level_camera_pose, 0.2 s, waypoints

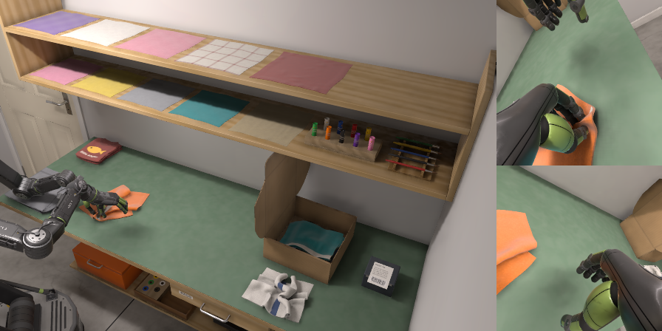R -593 1257 1411, 7 100 3, 89 -7 46, 69, tips 15 5 124, 21 89 126, 4 89 125, -13 89 121, -28 92 108. L -719 1357 1506, 4 100 -2, -99 5 12, 2, tips 16 -41 122, 21 -58 125, 4 -58 125, -13 -53 122, -28 -55 109. Base. Camera 1384, 0 58 82, 100 0 0
R352814603507600503589493546069t500500500i500500500m500500500r500500500l500500500 L320839627504600498401505512002t500500500i500500500m500500500r500500500l500500500 B500500500

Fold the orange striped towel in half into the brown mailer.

Rl500499500 L320840627504600498401505512023t500516502i500488501m500487500r500487500l499485501
